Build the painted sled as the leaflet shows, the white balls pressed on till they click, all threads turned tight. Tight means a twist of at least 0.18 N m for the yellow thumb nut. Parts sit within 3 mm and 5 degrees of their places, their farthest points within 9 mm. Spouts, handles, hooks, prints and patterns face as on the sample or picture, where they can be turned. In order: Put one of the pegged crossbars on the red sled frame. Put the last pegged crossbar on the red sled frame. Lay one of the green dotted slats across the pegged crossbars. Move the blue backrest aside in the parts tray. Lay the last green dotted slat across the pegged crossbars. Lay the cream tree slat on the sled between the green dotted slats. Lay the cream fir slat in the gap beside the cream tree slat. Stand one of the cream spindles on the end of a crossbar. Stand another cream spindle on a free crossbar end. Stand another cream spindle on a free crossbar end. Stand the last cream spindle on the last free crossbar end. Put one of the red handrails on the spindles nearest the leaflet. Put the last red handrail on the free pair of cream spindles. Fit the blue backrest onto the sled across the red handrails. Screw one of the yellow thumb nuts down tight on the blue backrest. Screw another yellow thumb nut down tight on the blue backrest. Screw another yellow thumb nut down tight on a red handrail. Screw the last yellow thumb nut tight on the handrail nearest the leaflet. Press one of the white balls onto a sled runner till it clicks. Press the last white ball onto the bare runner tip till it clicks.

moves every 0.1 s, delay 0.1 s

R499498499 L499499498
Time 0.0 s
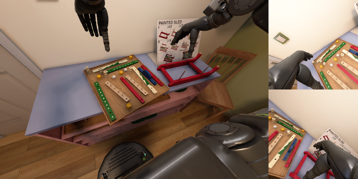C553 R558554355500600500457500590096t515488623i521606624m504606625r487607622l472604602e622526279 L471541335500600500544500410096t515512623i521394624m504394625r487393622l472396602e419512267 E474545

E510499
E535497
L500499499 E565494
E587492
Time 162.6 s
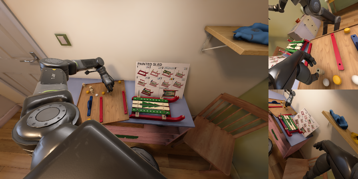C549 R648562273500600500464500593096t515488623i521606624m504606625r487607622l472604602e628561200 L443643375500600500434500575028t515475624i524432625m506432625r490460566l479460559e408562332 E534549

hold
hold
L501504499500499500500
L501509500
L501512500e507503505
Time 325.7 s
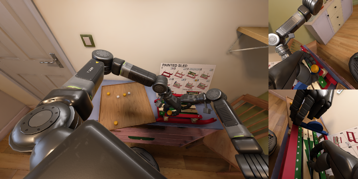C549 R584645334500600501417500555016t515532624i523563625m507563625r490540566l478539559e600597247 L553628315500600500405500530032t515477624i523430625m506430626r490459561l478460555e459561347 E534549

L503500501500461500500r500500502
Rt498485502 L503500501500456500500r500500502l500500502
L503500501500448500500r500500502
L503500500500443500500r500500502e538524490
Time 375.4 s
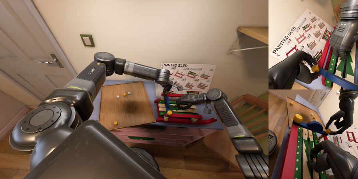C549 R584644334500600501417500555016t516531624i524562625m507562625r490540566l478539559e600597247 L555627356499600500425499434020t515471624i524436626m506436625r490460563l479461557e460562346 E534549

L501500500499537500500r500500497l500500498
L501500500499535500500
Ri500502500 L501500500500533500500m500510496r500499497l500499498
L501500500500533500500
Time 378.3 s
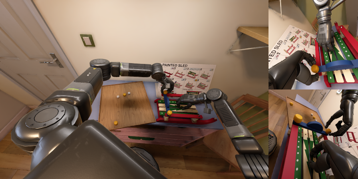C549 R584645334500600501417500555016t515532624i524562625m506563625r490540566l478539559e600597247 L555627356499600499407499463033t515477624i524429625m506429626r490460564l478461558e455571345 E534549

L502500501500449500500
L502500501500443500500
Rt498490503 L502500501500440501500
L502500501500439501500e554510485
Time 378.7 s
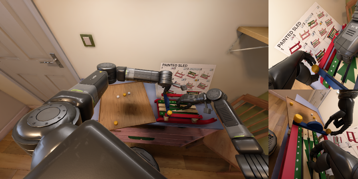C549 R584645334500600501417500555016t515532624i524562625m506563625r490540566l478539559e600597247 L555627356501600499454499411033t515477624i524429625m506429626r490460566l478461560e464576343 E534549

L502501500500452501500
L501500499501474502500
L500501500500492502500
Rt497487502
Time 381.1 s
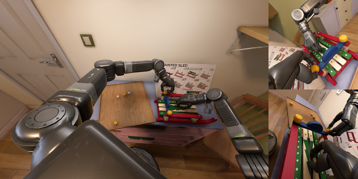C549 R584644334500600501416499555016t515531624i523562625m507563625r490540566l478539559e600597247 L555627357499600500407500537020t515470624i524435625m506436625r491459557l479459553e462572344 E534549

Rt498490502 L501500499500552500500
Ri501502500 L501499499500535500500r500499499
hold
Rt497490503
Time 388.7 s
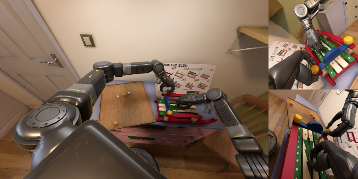C549 R584645334500600501417500555016t515532625i524562626m506562626r490540566l478539559e600597247 L555627357499600500401499510032t514478624i523430625m506431625r490459556l478458551e457573345 E534549

Ri500499500 L502500500499459500500i501499500r500501507l501502505
L502500500500457500500l500500503
Ri500499500m500501500 L502500500500453500500r500500504l500500503
L502500501500450500500r500500502l500500502
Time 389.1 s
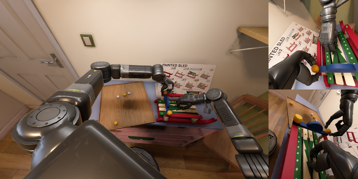C549 R584645334500600501417500555016t515531625i524563626m507562626r490540566l478539559e600597247 L555628356500600499412499453032t515477624i524430625m506430625r490460563l478460556e455574344 E534549

L502500501500445500500r500500502
L503500501500442501500e545510491
L502500501500439501500l501500501
L502500501501445501500
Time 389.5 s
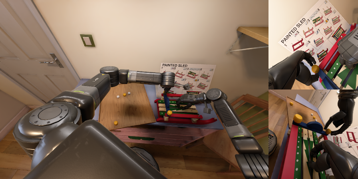C549 R584645334500600501417500555016t515531625i524562626m507563626r490540566l478539559e600597247 L555627356501600499468499405032t515477624i524430625m506430625r490460566l478460558e468579342 E534549

L501501499500467502500
Ri499499499 Ll500501501
Rm500499499 L499500501500498501500
hold
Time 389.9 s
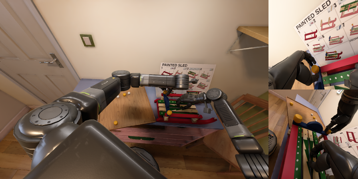C549 R583644334500600501417500555016t515532624i524562625m507563626r490540566l478539559e600597248 L555627356501600500518500402032t515477624i524430625m506430625r490460566l479460559e481582337 E534549

hold
Ri501501501 L502501500500502500500m500501500
Rm500500501 L502501500500505500500t500496500i500504500m500505500
L501500501500511501500e491495505
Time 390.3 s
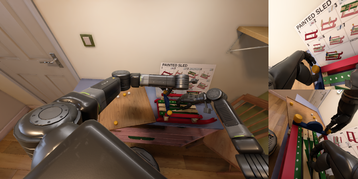C549 R584644334500600501417500555015t515532624i523562625m507562625r490540566l478539559e600597247 L555627356501600500518500402032t515477624i524430625m506430625r490460566l479461560e481582337 E534549

L500500501500518501500t500496500m500505500
L501500501499535500500t500496500i500504500m500505500
L501501501499551500500t500501500m500501500e456490514
Rm500501500 L500500500499559500500i500504500
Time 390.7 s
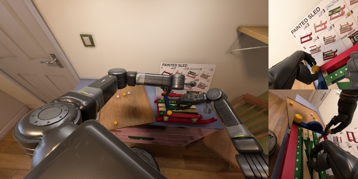C549 R583644334500600501417500555015t516532624i524562626m507562626r490540566l478539559e600597248 L555627357500600500489500401024t515474624i524434625m506435626r490460566l479461560e473580340 E534549

L500501500499559500500t500495499i499500500m500503499
Ri500501500m499501500 L501500499500553499500t501487497i499505499m500507498r500500498l500499498e469483507
Rt498489501 L502500499500546499500t501480494i498509497m499510496r500500497l501500497
L502500499499543500500t501481495i499511497m499510496l501499497
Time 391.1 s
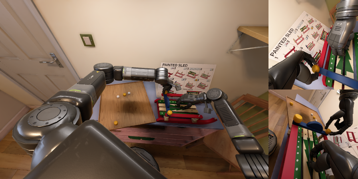C549 R584644334500600501417500555016t516532624i524562625m506563625r490540566l478539559e600597247 L555627357500600500420499440022t515472624i524434626m506436625r490460566l479461559e457574344 E534549

L502500499499541500500t501482495m500511496r500500497l501499497
Rm501500500 L502500499499540500500r500500497
L502500499500540500500l500500498
Rt498491502i500502500 L501501499500542500500m499511495r500500497l500500498
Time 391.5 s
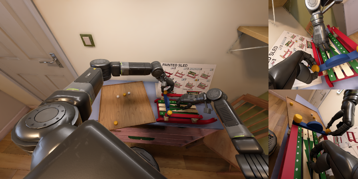C549 R584645334500600501416499555016t516531624i524561625m506562625r490540566l478539559e600597247 L555627357499600500400499495020t515470624i525434625m506436626r490460562l479460555e456571345 E534549

L501500499500544500500
Ri500502501 L501501499500547501500t502482494i498510497r500499497l500499498
Rt497491503 L501501499500552501500
L500500499500549500500t502487497i498508498m500508497r500499498l500499498
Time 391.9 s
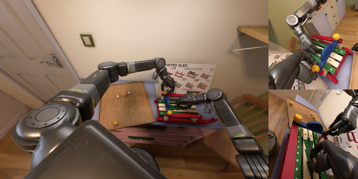C549 R584645334500600501416500555016t516531623i524562625m507562625r490540566l478539559e600597247 L555627357499600500416499554020t515471624i524435625m505437625r490460559l479460553e467574343 E534549

Rt497492503 L500500499499531500500t502485496m501509497r499499498
Rt497491502 L500500499t503483495i498509497m500510496
Ri500501500 Lt503480494i499509497r499499499
Lr500498499
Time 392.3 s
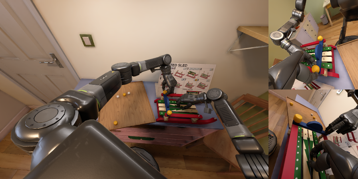C549 R583644334500600501417499555015t516533624i524563626m507562625r490540566l478539559e600597247 L555627356500600499449500586021t514472624i523435625m506438625r490458556l478459551e482572340 E534549

Rt497490502 L500500500500500500500
Rt497490502
Rt497489502
Ri499500500
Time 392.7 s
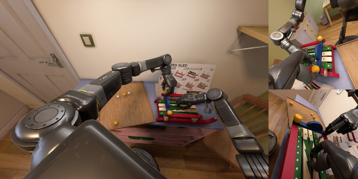C549 R584644334500600501417500555015t516532624i523563625m507562625r490540566l478539559e600597247 L555627356500600499449501586020t514471624i524436625m505438625r490457556l478459551e483572340 E534549

Ri499500500
Ri500499500 Lt502490497i499504499m500505498
Ri501500500 L500500500501497501500t500501500i500501500m500501500
L500501500501492501500i500499500m500499500
Rt496488501i501500500 L499501500501485500500t500501500i500498500m500498500
L499501501501474500500t501501500i500497500m500497500
L500501501500460500500t501502500i500497500m500497500
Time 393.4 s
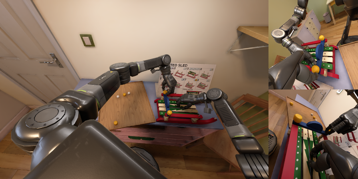C549 R584644334500600501417500555015t516532624i524563625m507562625r490540566l478539559e600597247 L555627356499600500441500580024t513474624i524434625m505436626r490457556l478459551e478573341 E534549

Rt496489502 L500500501500451500500t501504500i500497500m500494500r500502504l500501502e451501509
L500499500500453500500t501503500m501494499r500501503l500502505
Ri500501501 L501498500500457499500t501501500i500498500m501496499r500502507
Rm499501501 L502499499500459499500m501499500r500500504
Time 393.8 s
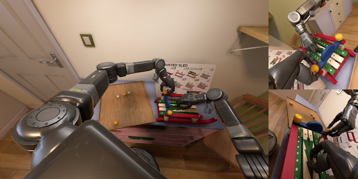C549 R584644334500600501417500555016t516531624i524561625m507562625r490540566l478539559e600597247 L555627356498600500405499532032t514477624i524431625m505430625r490458558l478460553e461574344 E534549

Rt496491503 L502500499500459500500r500500504l501500502e487497501
Rt497491502 L502500500500459500500r500500502l501500502
Ri500502500 L502500500500458500500m500501500r500500502
Ri500502500m501500500 L502500501500455500500l500500502
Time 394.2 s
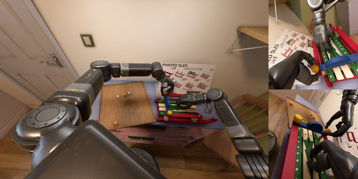C549 R584644334500600501417499555016t515531624i524561626m506563626r490540566l478539559e600597247 L555627356499600499403499475033t515477624i524430625m506429625r490458563l479461557e455573345 E534549

Rt497491502 L502500501500453500500r500500502
L503500501500448500500r500501501
L502500500500442500500r500501501
Rm500500499 L502500501500440501500r500501501e549511488
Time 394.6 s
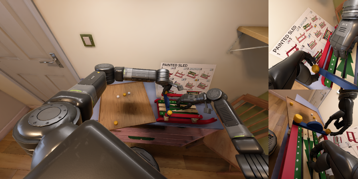C549 R584644334500600501417500555016t515532624i524562625m507562625r490540566l478539559e600597247 L555627356500600499440499420032t515477624i524430625m506429625r490459565l478461559e461577343 E534549

L502500501500440501500
L502500500501456501500
L501501499500479502500
Rm500500501
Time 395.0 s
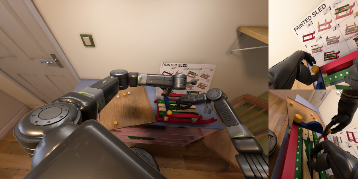C549 R584645334500600501417500555015t515533624i524563626m507562625r490540566l478539559e600597247 L555627356502600500514500401032t515477624i524429625m506430625r490460566l478461559e479582338 E534549

Rt497489502
hold
L501500500500501500500t500496500i500504500m500504500
L501500501500502500500t500495500i500505500m500505500
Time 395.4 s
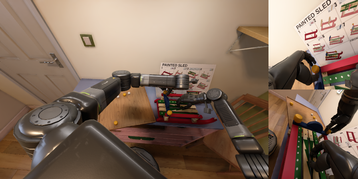C549 R584645334500600501417500555015t515532624i524563625m507562625r490540566l478539559e600597247 L555627356501600500519500402032t515477624i524429625m506430625r490460566l478461559e481582337 E534549

Rt498489502i501500500 L501500501500505500500t500495500m500505500
L501500501500512500500t500498500i500505500m500505500
L500500501500522500500t500501500i500505500m500501500e480494509
L501501501500539500500t500495499i499502499m500502499
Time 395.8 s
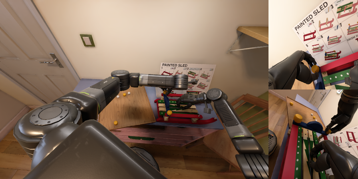C549 R584645334500600501417500555015t516532624i524563625m507562625r490540566l478539559e600597247 L555627356501600500510500401024t515473625i524434625m506434626r490460566l478461559e479582338 E534549

Rt497488502 L501501500499553500500t501486496i499504498m500505497r500500497l501500499
Ri499500500 L500501500499560500500t502479494i498507498m500508497l501500497e453487512
L500500500500559500500t502479494i499509498m500508497r500500497
L501500500500551499500t501481494i499510497m500509497r500500497e472482507
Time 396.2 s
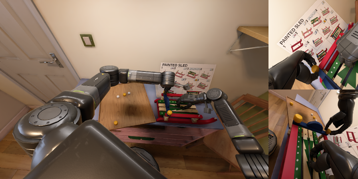C549 R584644334500600501417500555016t515532624i524562625m507562625r490540566l478539559e600597247 L555627356500600499445499417022t516472624i524435625m506435625r490460564l479461558e463577343 E534549

L502500501500545499500r500500497l500500498
L502500500499542500500r500500497l500500498
L502500500499541500500r500500497l500499498
L501500500500540500500
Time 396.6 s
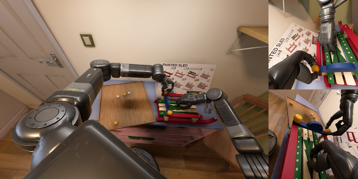C549 R584644334500600501417500555016t515531624i523562625m507562625r490540566l478539559e600597247 L555627356500600500405499470021t515471624i524435625m507435625r490460561l479460555e455571345 E534549

L501500500500540500500r500499497l500499498
L501500500500542500500
L501500500500544500500
Ri500499501m499501500 L501500500500549500500r499499499l500499498
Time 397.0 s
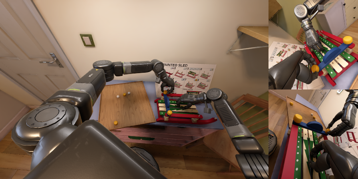C549 R584644334500600501417500555016t515531624i523563625m507562625r490540566l478539559e600597247 L555627357499600500404499527021t515471624i524435625m507435625r490459558l479459553e460573345 E534549

L501500500500553501500
Ri501499500 L501500499500546500500
L501499499500526500500r500499499
Ri501501500m501499500
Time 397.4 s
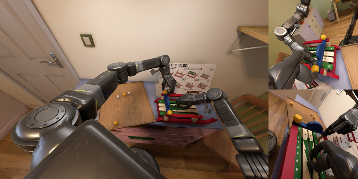C549 R583644334500600501417499555016t516531624i524561626m506563625r490540566l478539559e600597247 L555627356500600500443500582021t515471624i524435625m507436625r490458557l478458551e479573341 E534549

Rt497490502i500501500
hold
Lt502484495i499507498m499507497r500499500
Rt497490501 Lt501494498i499503499m500503499
L500500500501496501500t500501500i500499500m500499500r500501500
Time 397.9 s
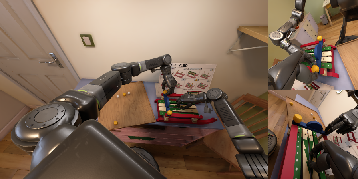C549 R584644334500600501417500555016t516531624i524562626m507562625r490540566l478539559e600597247 L555627356500600500449500586021t515472624i524435625m506436625r490458556l478458551e482572340 E534549

L500500500501489500500t500501500r500501500
Rt497491502 L500500500500481500500t500501500i500498500m500498500
Rm500501500 L500500501500468500500t501501500i500497500m500498500
Ri500501500 L501500501500456500500t501503500i500496500m500496500e453502509
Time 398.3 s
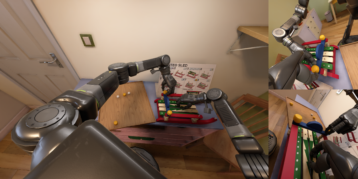C549 R583644334500600501417499555016t516531624i524562625m507562625r490540566l478539559e600597247 L555627356499600500437500578025t514474624i524434625m506434625r490458556l478458551e477574341 E534549

L500500500500452500500i500498500m500497500
Rt497491502i499501500 L500500499500455500500t500502500i500499500r500500501l500500501
L501500500500458499500i500499500m500499500r500500503l500501503
Rt497491502 L502499500500459499500m500499500r500501504l501503504
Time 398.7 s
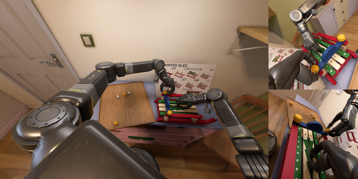C549 R584645334500600501417500555016t516531624i524562625m507562625r490540566l478539559e600597247 L555628356499600500403499526031t515477624i524431625m506431625r490458556l478458551e460574344 E534549

L502500500500460500500r500501507l500501504e488500500
L502500500499460500500l500501502
Ri501500500 L502501501499457500500r500501504l500500502
L502500501500453500500r500500502
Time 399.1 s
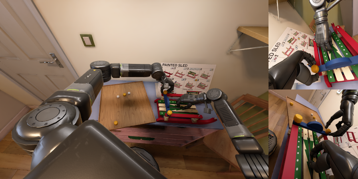C549 R584645334500600501417500555016t515532624i523563625m507562625r490540566l478539559e600597247 L555628356500600499405499470032t515477624i524430625m506430625r490459563l478460555e455573345 E534549

Rt498491502 L502500501501451500500r500500502l501500502
L502500501500446500500e534510494
L502500501500441501500l500500502
L502500501500439501500l500500502
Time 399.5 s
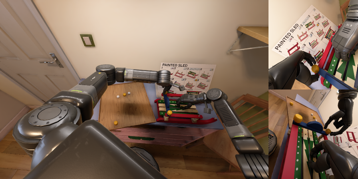C549 R584645334500600501417500555016t515532624i524562625m507562625r490540566l478539559e600597247 L555628356501600499447500415032t515477624i524430625m506430625r490460566l479461557e463578343 E534549

Rt497492502 L502500500500444501500e550509484
Rm499500500 L501500499500465501500
hold
hold
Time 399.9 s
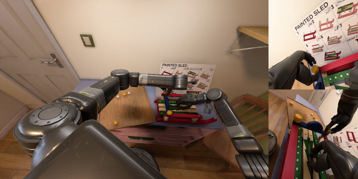C549 R583645334500600501417500555016t516532624i524563625m506563625r490540566l478539559e600597248 L555627356502600500516500401032t515477624i524430625m506430625r490460566l478461559e480581338 E534549

Ri500499500 L499501501500500501500
Rt497491502m501500500
Lt500497500i500502500m500503500
L502500501500501501500t500496500i500504500m500505500
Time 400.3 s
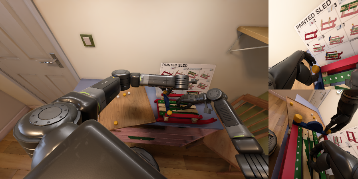C549 R584645334500600501417500555016t515532624i524563625m506563625r490540566l478539559e600597247 L555627356501600500518500402032t515477624i524430625m506430625r490460566l478461559e481581338 E534549

Ri500499500 L502500501500503500500t500496500m500505500
Rt497490502 L501500500500508500500t500496500i500504500m500505500
L500500500499515500500t500496500i500504500m500502500
L501500501499528500500t500501500i500504500m500500499
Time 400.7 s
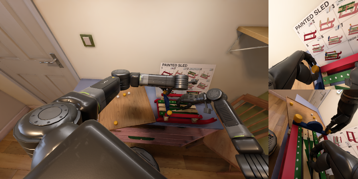C549 R584645334500600501417500555016t515532624i524563625m507563625r490540566l478539559e600597247 L555627356501600500513500401025t515473624i524434625m506434626r490460566l478461559e479581338 E534549

Ri499498500 L501501501500539500500t500494499i499502500m500504499e466492512
L500501501500545500500t501482495i498507498m499510497r500500498l501500498
L500500500500547500500t503471490i498511496m499514495r500500497
Rt498491502i500499500 L501500500500547500500t502470488i498513495m499515494l501500497
